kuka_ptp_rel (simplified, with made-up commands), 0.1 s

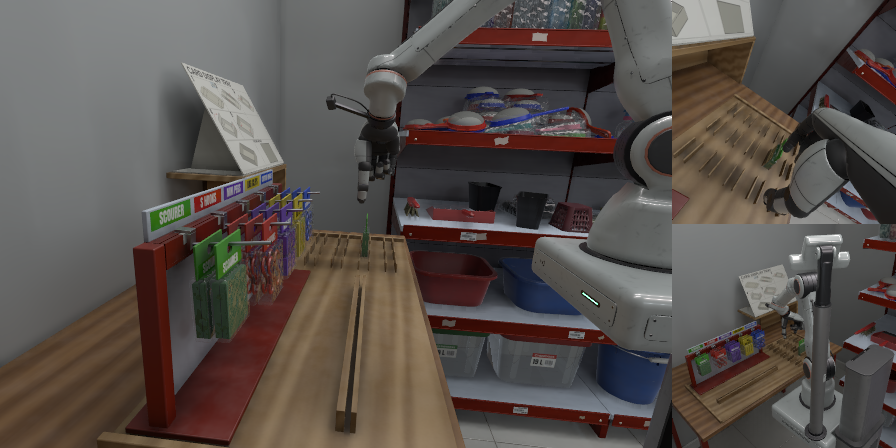R joints 22 15 113 -61 53 87, 542 -307 211, 6 2 -100, 2 -100 -2, 48, tips 21 19 177, 21 114 178, 9 62 105, -14 57 94, -30 55 85. Torso joints 588. Base. Camera 518 644 356, 9 -97 -24, -99 -10 4

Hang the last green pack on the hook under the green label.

PTP_REL {A1 2.61, A2 1.71, A3 -1.01, A4 -0.10, A5 -2.38, A6 -0.47}
GRIP(48.3)
